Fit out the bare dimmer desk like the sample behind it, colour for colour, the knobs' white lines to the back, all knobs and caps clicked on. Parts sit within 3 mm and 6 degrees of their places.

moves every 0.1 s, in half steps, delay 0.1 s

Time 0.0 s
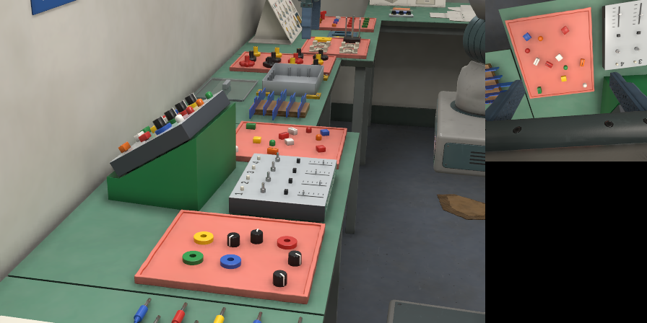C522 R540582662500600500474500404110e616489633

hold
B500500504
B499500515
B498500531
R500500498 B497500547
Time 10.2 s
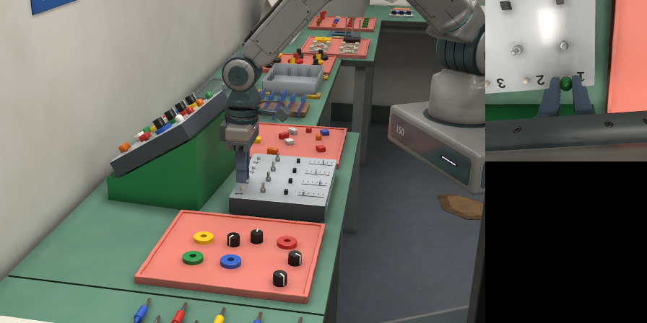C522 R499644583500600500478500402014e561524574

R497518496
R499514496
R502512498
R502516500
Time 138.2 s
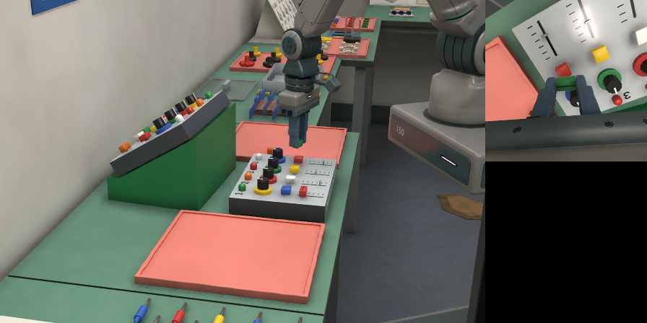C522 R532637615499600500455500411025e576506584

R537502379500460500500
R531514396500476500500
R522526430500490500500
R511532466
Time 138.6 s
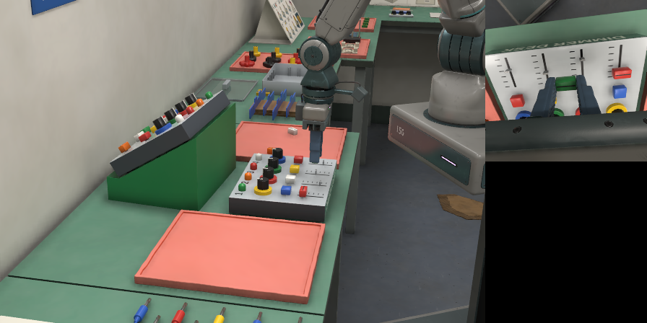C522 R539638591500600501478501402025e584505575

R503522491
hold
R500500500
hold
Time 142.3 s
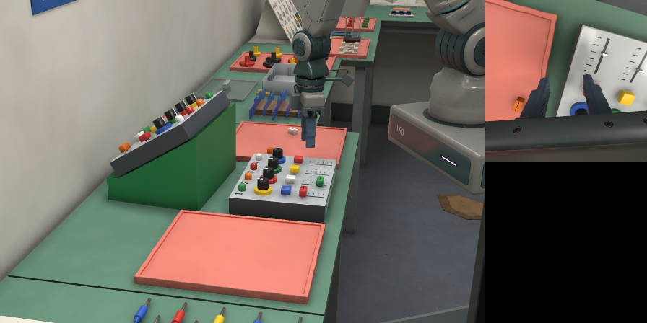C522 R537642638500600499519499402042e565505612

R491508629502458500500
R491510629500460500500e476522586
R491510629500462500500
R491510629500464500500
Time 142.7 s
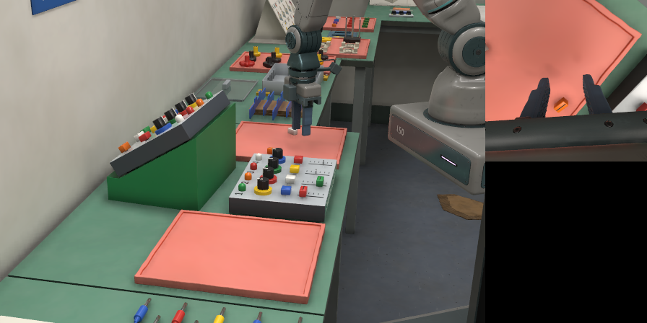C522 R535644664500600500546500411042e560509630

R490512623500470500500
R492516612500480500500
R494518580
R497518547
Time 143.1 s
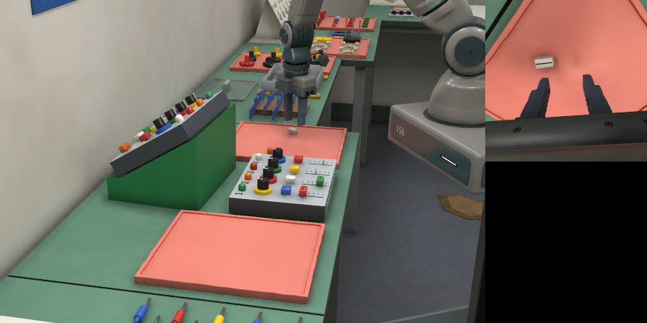C522 R534646688501600499561499421042e557516645

R497512519502500502500
hold
hold
R500498498500500500500
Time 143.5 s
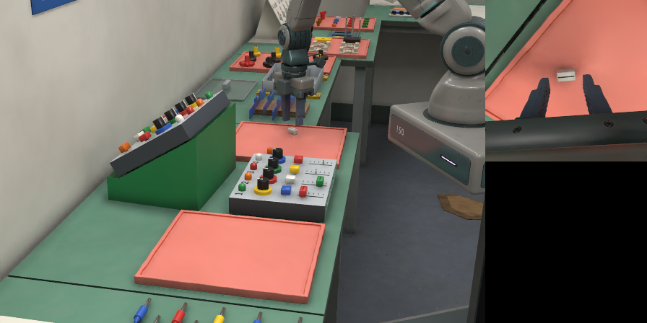C522 R533648692500600500561500421042e557517648

R500500500
hold
R502508502
R500518500500498500500
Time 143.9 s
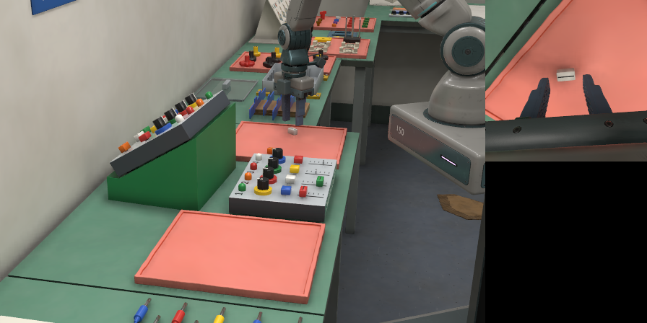C522 R533649692500600500562500421042e557518648

R500530500
R500532500e485522510
R502528500
R500516500
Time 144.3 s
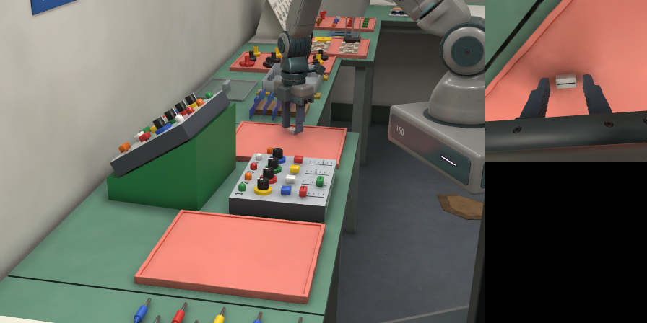C522 R533655692500600500562500422042e554521650

R500508500500500500460
R500502500500500500460
R500502500500500500460
R500500500500500500490
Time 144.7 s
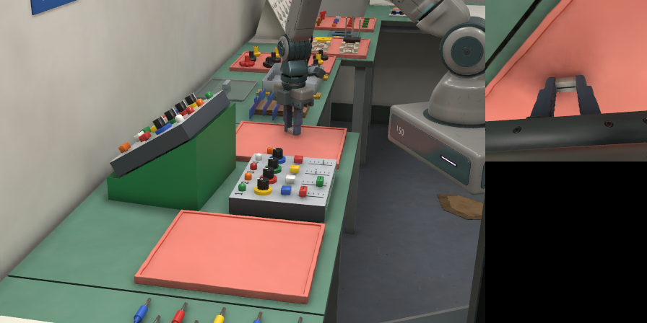C522 R533656692500600500562500422025e554522651

R500492498500500500490
R501478496500500500490
R502464475500502500500
R506454445500504500500
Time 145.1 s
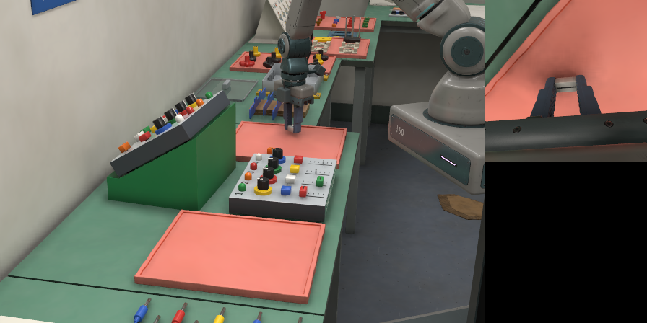C522 R533652691500600500562500421025e555519648

R505456410500514500500
R507468386500526500500
R510480375500536500500e512466405
R509486373500544500500
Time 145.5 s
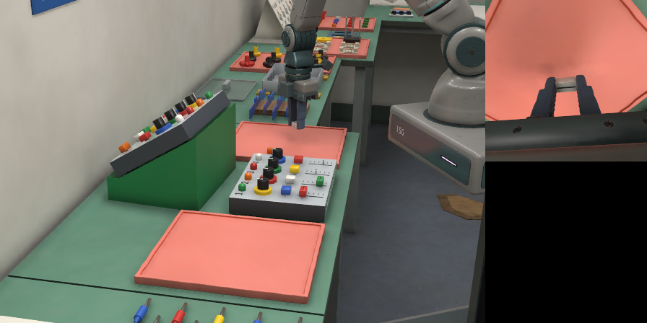C522 R535645670500600500549500413025e559510632

R509488371500546500500
R511490373500548500500
R512490375500546500500
R510490375500546500500
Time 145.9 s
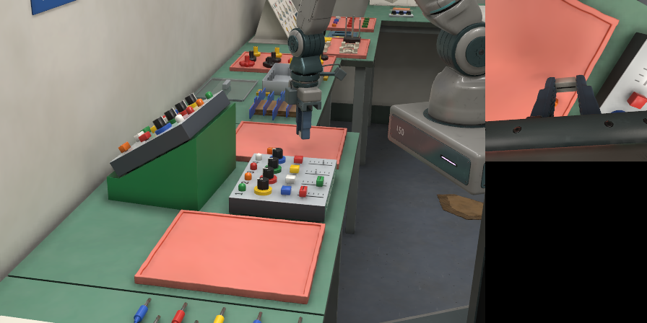C522 R537643644499600501518501402025e563506613

R509490373500546500500
R509490373498548500500
R510492377498542500500e544498404
R509496383498530500500
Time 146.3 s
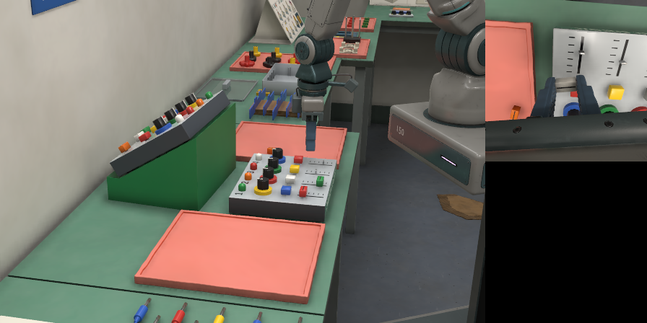C522 R538641622500600500490500401025e569504599

R506502404500518500500
R503510437
R502512469
hold
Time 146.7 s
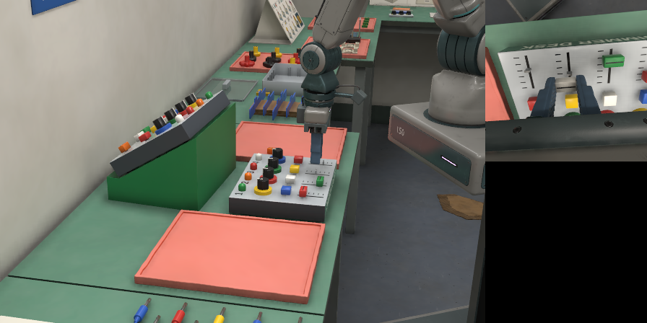C522 R539642604500600500479500402025e575506584

hold
hold
R500510500
R500520498
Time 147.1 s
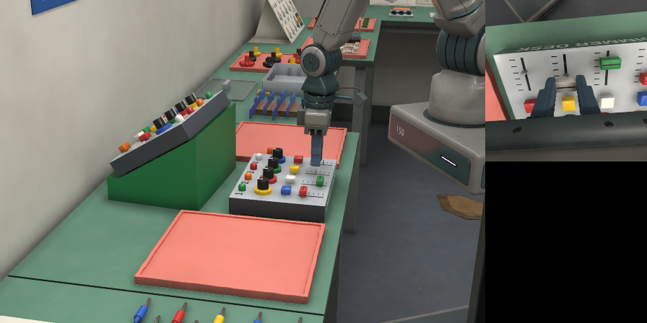C522 R539643604500600500479500402025e575506584

R500522498
R500516498
R500514500
R500518500
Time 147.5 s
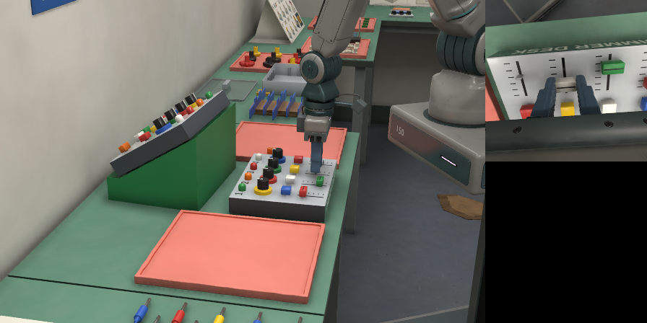C522 R539646604500600500479500402025e572508585

R500528498
R500530498
R502524498
R500522498500500498500
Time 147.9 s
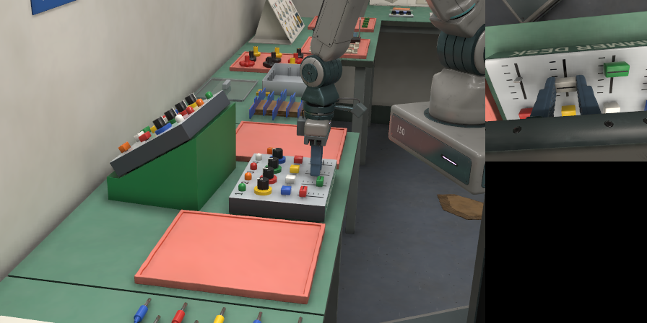C522 R539649604499600500479500402026e569509586

R501510496
R501498496
R501496496
hold
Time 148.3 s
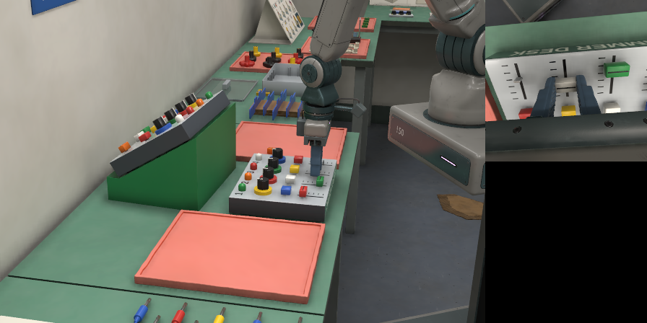C522 R539649604500600500479500402025e570509586

hold
R499496496500500498511
hold
hold
hold
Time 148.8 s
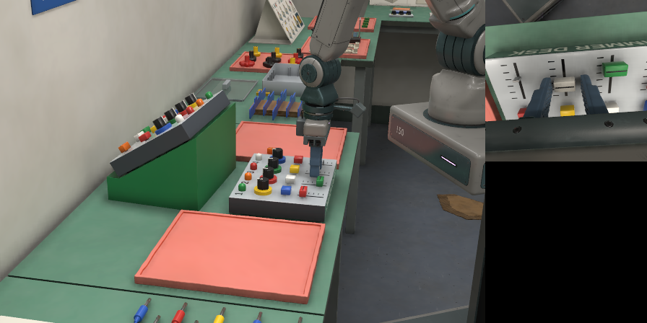C522 R539648603500600500479500402036e570509585

R501498504
R499484504
R496470511500498500500
R485464537500488500500
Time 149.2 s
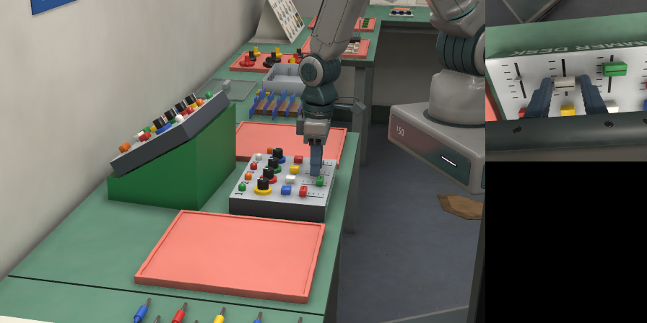C522 R539646604500600500479500402036e572507585

R473470565500474500503e495488535
R465484580500456500500e475494550
R465496578500442500500e466502558
R468506573500434500500e463506564
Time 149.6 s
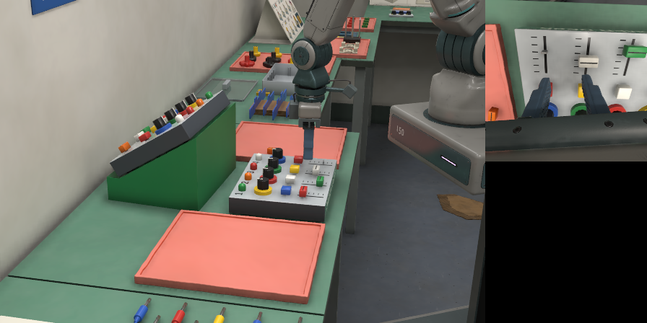C522 R534641617500600500501500400039e569506594

R468508573500430500500e463508566
R468508573500430500500e466510568
R467508574500430500503e470512567
R467510574500432500500e472514567
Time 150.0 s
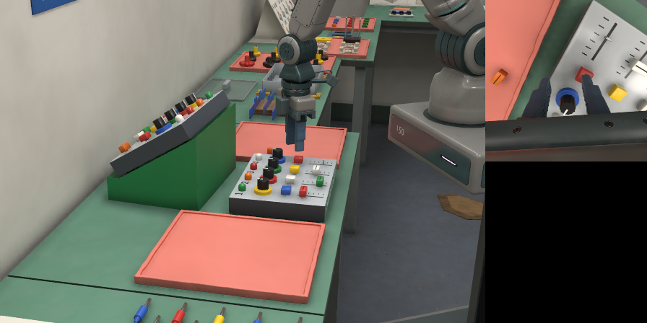C522 R527643632500600500547500412039e562508608

R468510573500432500500e474516567
R467512578500436500500e474520567
R467516578500444500500e474524567
R473520563500466500500e475526552
